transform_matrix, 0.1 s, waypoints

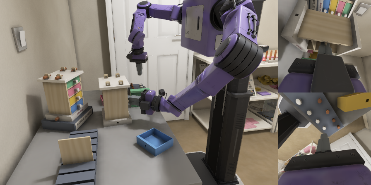R 365 -178 118, -8 -15 -98, 88 -48 0, 0. L 469 149 93, 86 -51 0, 0 0 100, 4. Base. Camera 520 936 428, -12 -92 -36, -99 14 -3
right matrix: 0.473 0.877 -0.082 0.365 0.864 -0.480 -0.153 -0.178 -0.174 0.001 -0.985 0.118; gripper: 0.000
left matrix: 0.508 -0.004 0.861 0.469 0.861 -0.001 -0.508 0.149 0.003 1.000 0.003 0.093; gripper: 0.004
base: 0.000 0.000 0.000

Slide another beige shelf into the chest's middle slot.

right matrix: 0.476 0.876 -0.081 0.365 0.862 -0.483 -0.152 -0.179 -0.172 0.002 -0.985 0.117
left matrix: 0.508 -0.003 0.862 0.475 0.862 0.000 -0.508 0.150 0.001 1.000 0.003 0.093; gripper: 0.000
